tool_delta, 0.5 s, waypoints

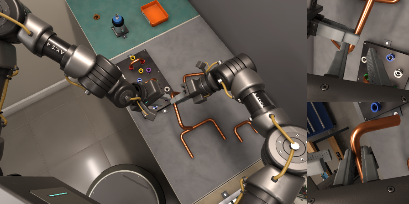R 69 723 262, -71 69 -17, 66 73 18, 13. L 23 684 252, 60 78 15, -71 62 -34, 30. Base. Camera 1745, -2 94 34, 100 2 0

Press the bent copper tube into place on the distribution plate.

R505500492503500501487 L528494521507501518500 B500500500
